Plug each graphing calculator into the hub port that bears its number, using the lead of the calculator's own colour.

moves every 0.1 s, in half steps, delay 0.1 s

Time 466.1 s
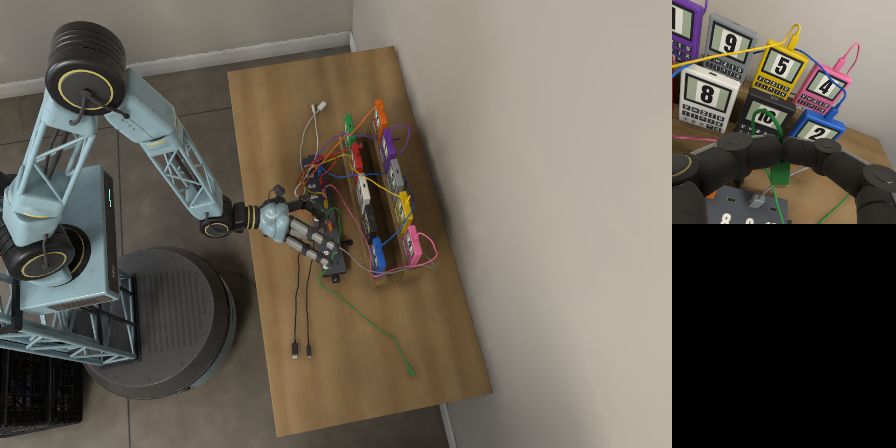C569 R492796370595529509518467407000t500486657i530621661m500507660r470620661e397664383

R501580572547504487500
R504588558531500492500e576610548
R503568537517498494500
R500532517507498499500
hold
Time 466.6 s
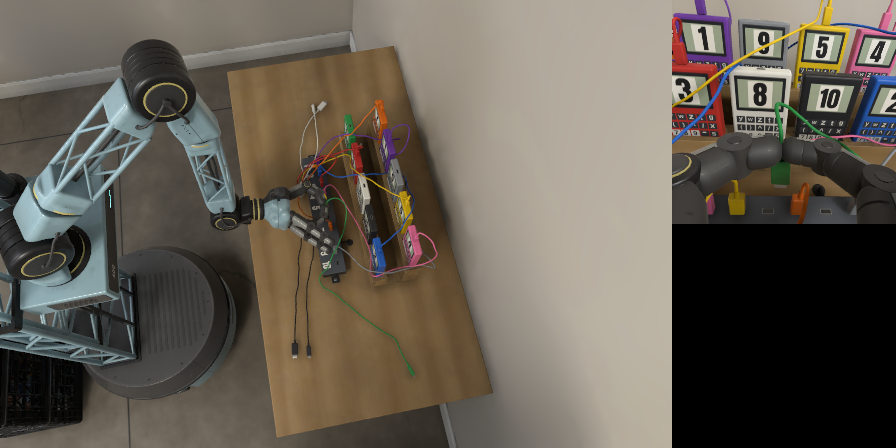C569 R493815386598518513514497401000t500486657i530621661m500507660r470620661e415688396

hold
hold
hold
R503530506
R506562514500502497500
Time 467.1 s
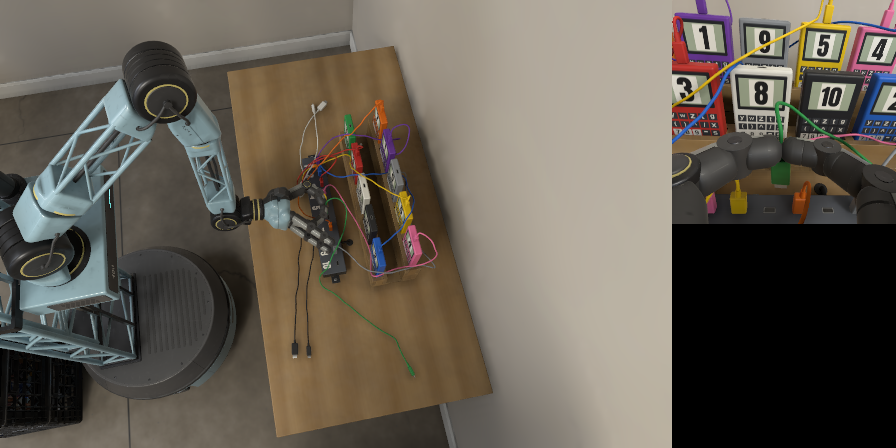C569 R492817386597518513514497401000t500486657i530621661m500507660r470620661e417691396

R507562513
R503542508500500500500
R501520501
hold
R500500500
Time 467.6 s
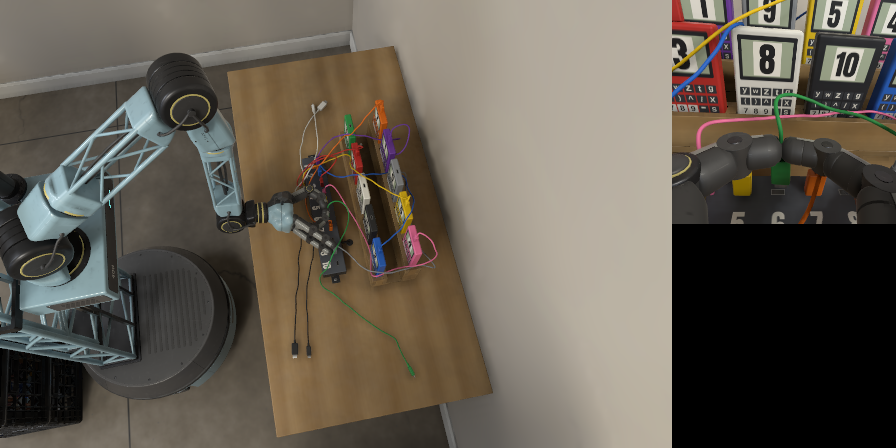C569 R494827388598517512513497401000t500486657i530621661m500507660r470620661e422702399

hold
hold
R499506501501500496500
R494510503501500493500e507530516
R497512503e506526511
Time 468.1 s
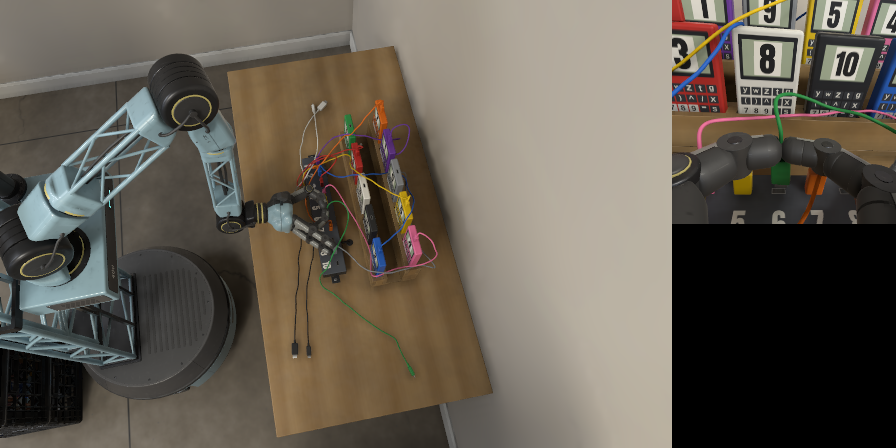C569 R493828388598515512513497401000t500486657i530621661m500507660r470620661e423703400

R501508501e503514506
R504506499
R506506500
R504506501
R503508500
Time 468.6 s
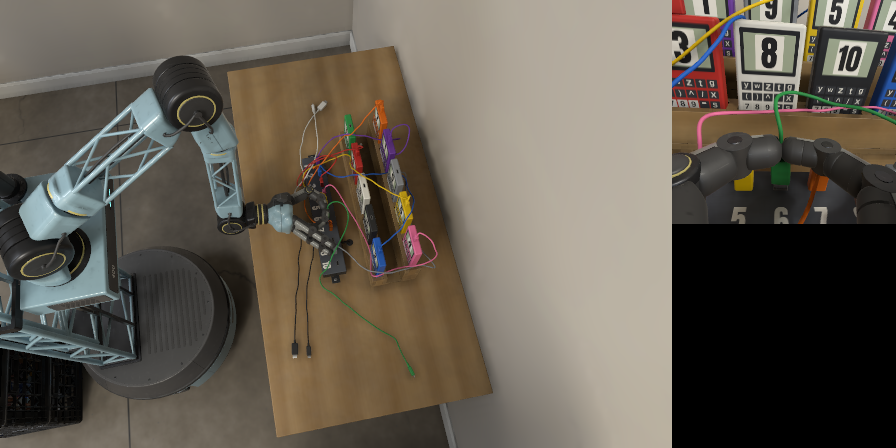C569 R493829389598514513513497401000t500486657i530621661m500507660r470620661e424706401

hold
hold
hold
hold
R501500499500494500500
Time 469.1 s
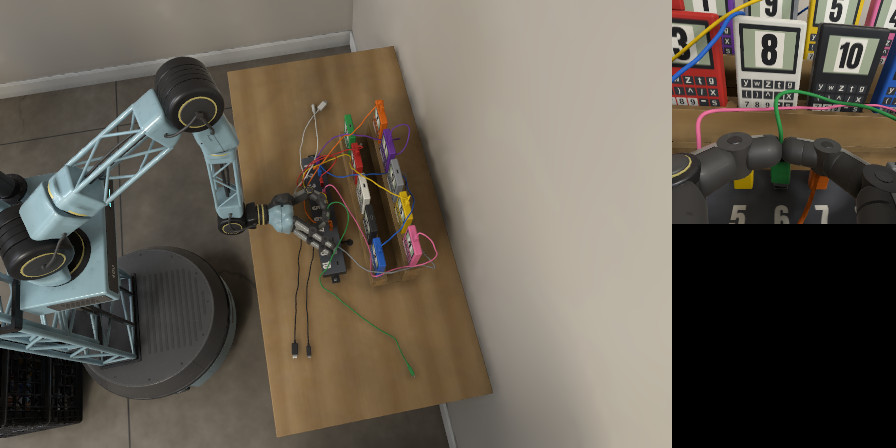C569 R493830389598514512513497401000t500486657i530621661m500507660r470620661e424707402

R500500497500488500500i500502498r500502498
R500504497
hold
R501504501i500503497r500503497
Ri500504497r500504496
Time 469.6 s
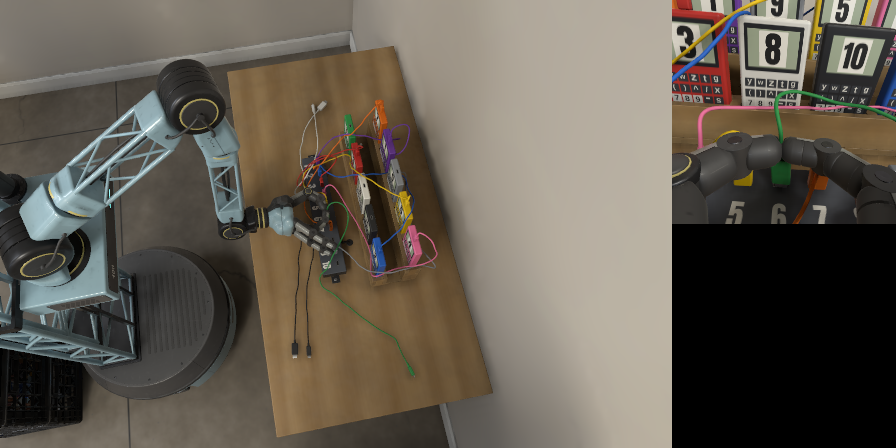C569 R493830388598514517518496402000t500486657i530623659m500507660r470622659e425708401

R503502500503498500500
hold
hold
R500500500500500500500
R500496500
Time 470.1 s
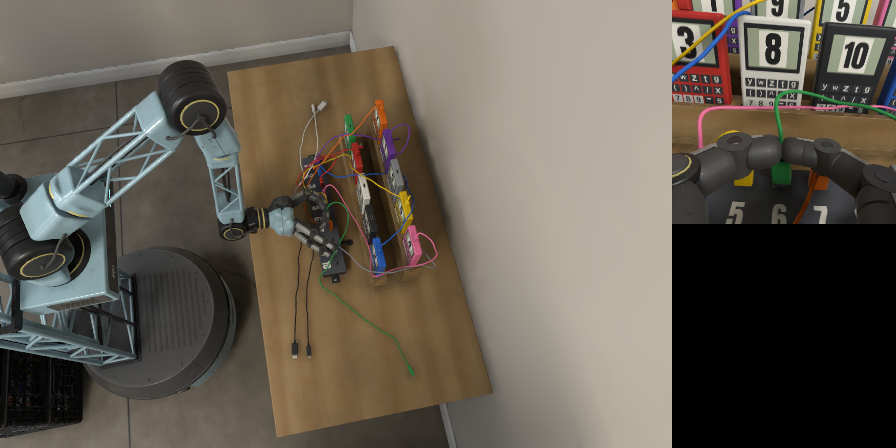C569 R493831388597514518518497402000t500486658i530625657m500507660r470626655e425708400

R503496500503496500500
R503496500504494501500
hold
hold
hold
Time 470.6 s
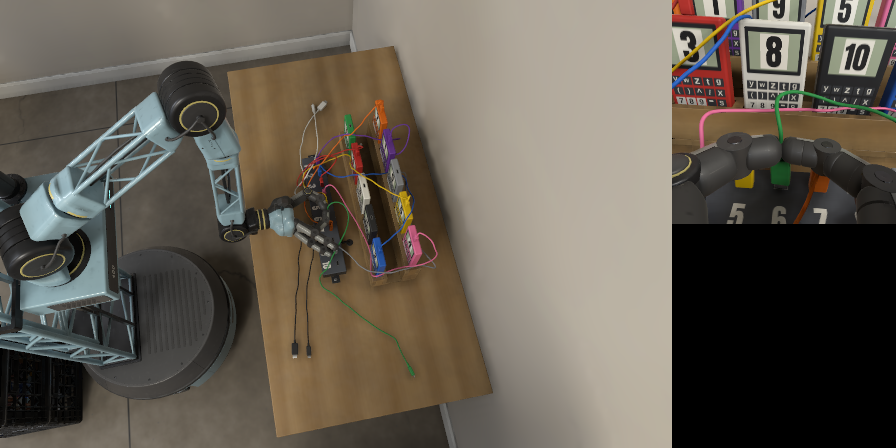C569 R493830388597514520521499402000t500486658i530625657m500507660r470626655e426707399

hold
R504500499
R506502500
R504504499
R503506500
R503506500
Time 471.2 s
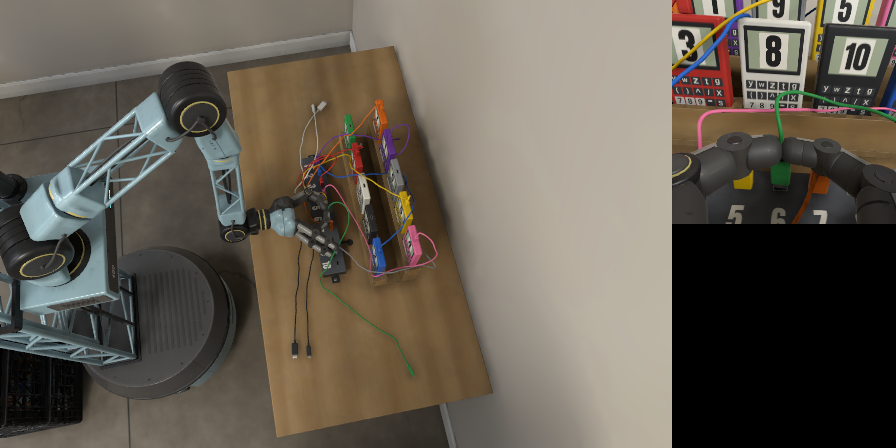C569 R494830388597514520521498402000t500486658i530625657m500507660r470626655e426708399

R500506500
R500506500
hold
hold
hold
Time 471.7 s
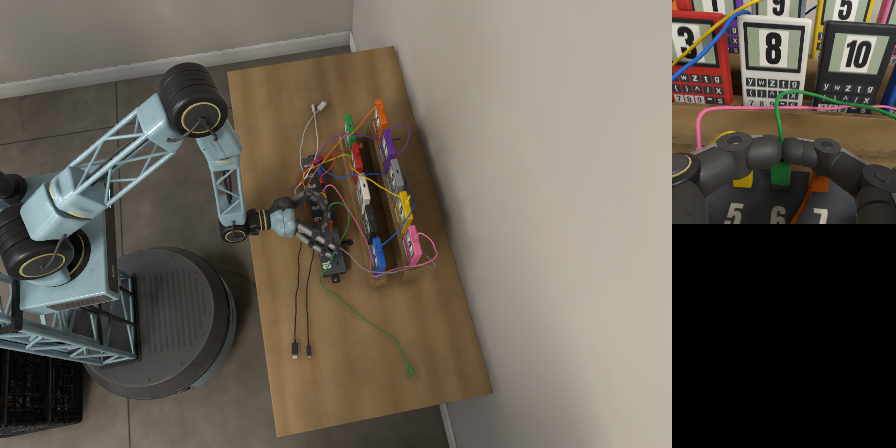C569 R494831388597514520521498402000t500486658i530625657m500507660r470626655e426709399

hold
R499506499
R499508496
R499510496
hold
Ri500502498r500499502
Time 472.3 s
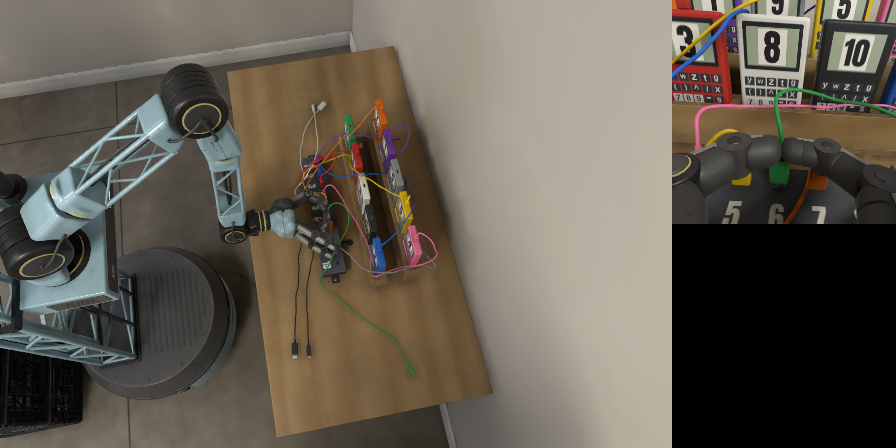C569 R494831388597514520521498402000t500486658i530625657m500507660r470626655e427709399

hold
Rr500500501
hold
Rr500501499
Ri500503497r500503497
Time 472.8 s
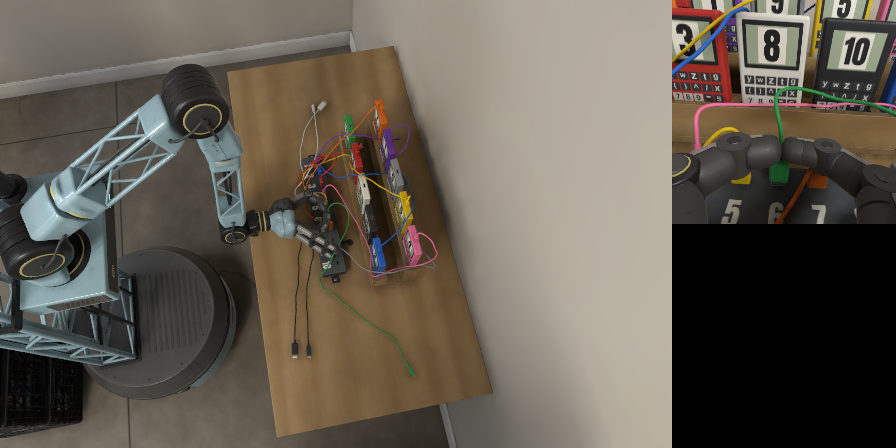C569 R494832388597514520521498402000t500486658i530625657m500507660r470626656e427710399

R499506499r500503497
R497508497
R497512497
R499516499r500502498
R499518499e506522506
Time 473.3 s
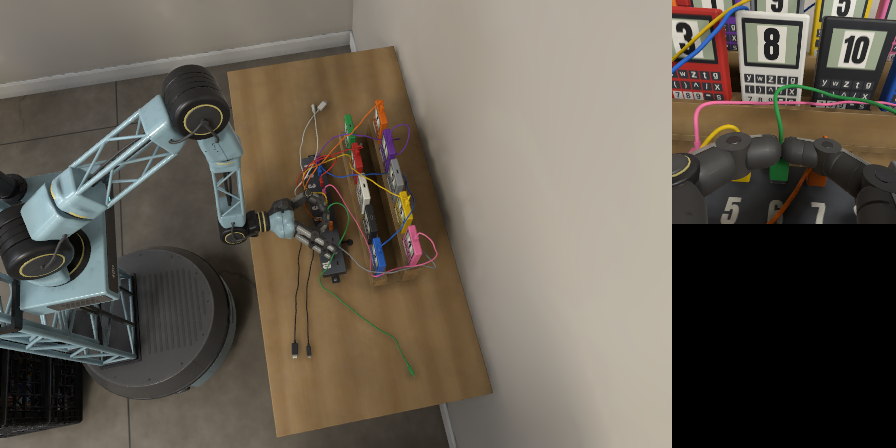C569 R493832388597514520521499402000t500485658i530625657m500507660r470627655e427710399

R500522497e506524508
R501522499
R501524499t500502499
Rr500499501
R500520497
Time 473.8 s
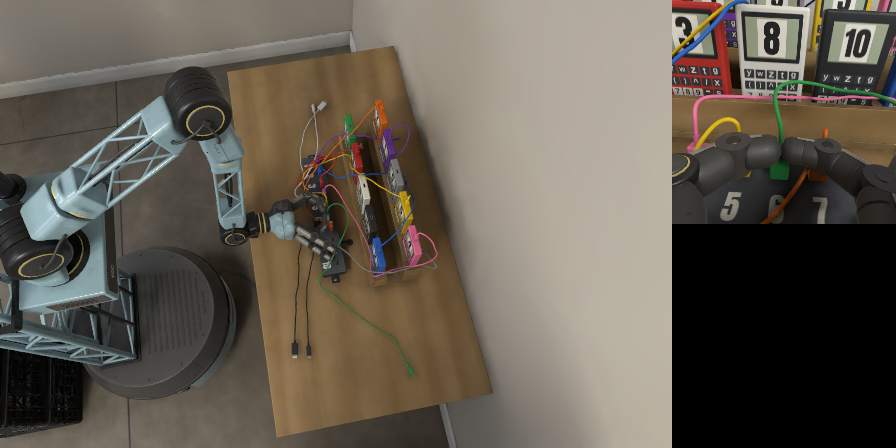C569 R493834388597513521521499402000t500485658i530625657m500508660r470629653e428713400

R501508499i500503497
R501498499
hold
R501498499
Ri500503497
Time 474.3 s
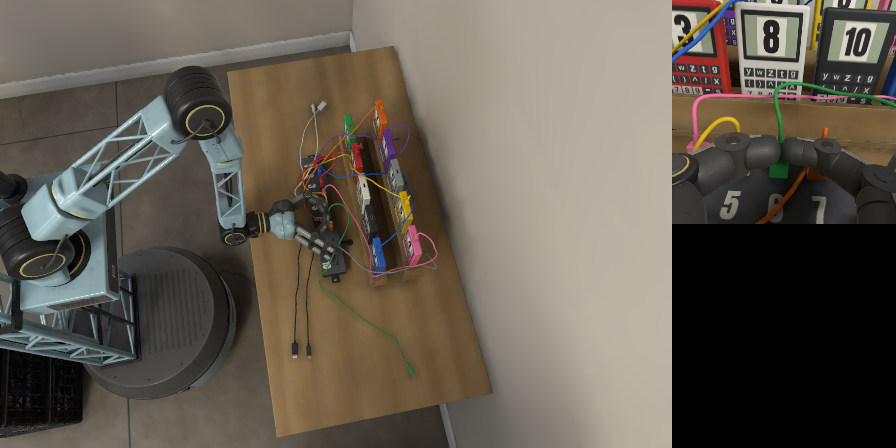C569 R493834387597515521521499402000t500485658i530626656m500507660r470628654e427711399

hold
R500498500t500501500i500498501m500506500r500497503
R500494500t500497500m500511500
R501492499t500493500i500499501m500514500
R500494500t500494500i500504496
R497498500i500505496m500507501
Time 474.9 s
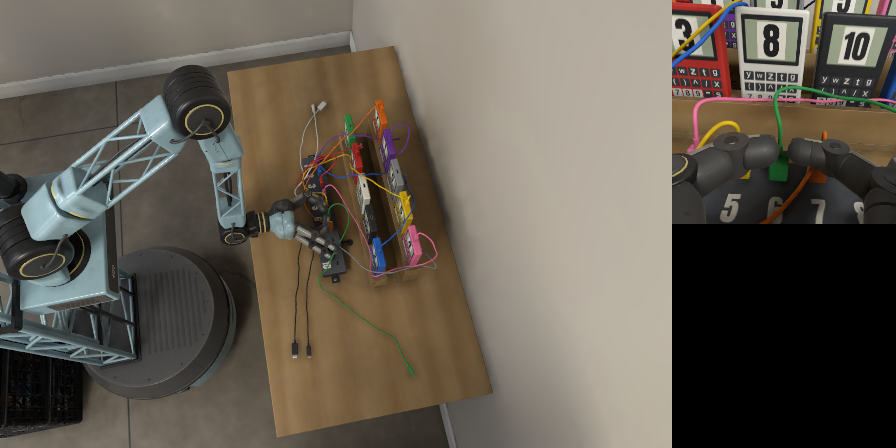C569 R493833387597514520521499402009t500483658i530621660m500515659r470625656e427710399

R490500499t500499500i500503497
R482500496i500501499
R469496492m500499500
R455490489m500497500e494500508
R442480487e489492511
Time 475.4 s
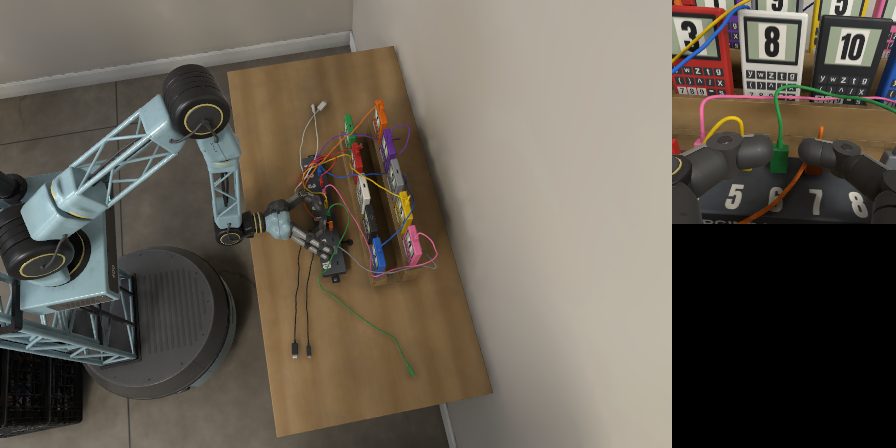C569 R488832386597514520521498402019t500479658i530625657m500521660r470625657e426710400

R438470486e487484504
R445468479e490484499
R456470467494502500500
R473468445472504508500
R490466428453508516500
